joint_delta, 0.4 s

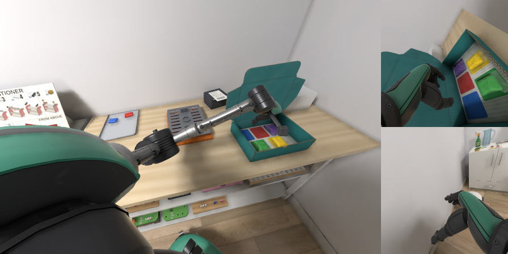R joints -10 10 1 143 131 104 -59, 354 -407 100, 65 -40 -64, -53 -85 -1, 96, tips 15 -12 123, 21 106 124, 4 106 125, -13 107 122, -28 104 102. L joints 55 22 -44 95 17 -75 4, 636 95 104, 32 32 -89, -84 54 -11, 33, tips 15 -13 125, 15 -80 125, 7 -43 74, -9 -41 66, -22 -39 60. Torso joints 235. Base. Head 38 36. Camera 128 54 473, 56 49 -67, 61 -79 -8

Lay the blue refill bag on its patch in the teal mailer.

R500500499500499501500500 L426610515709423356576501t500499500m500500499r500500499l500500500 B500500500 E499500
